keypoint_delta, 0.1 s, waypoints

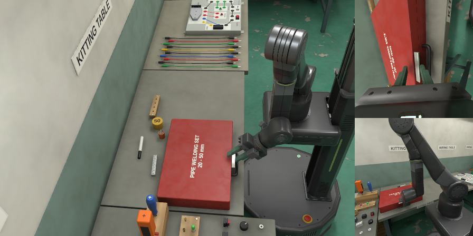R 121 1121 845, -70 71 9, 70 71 -9, 34. Base. Camera 1191, -7 72 69, 100 9 0

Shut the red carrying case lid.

R498502500503504500497498501 B501499500
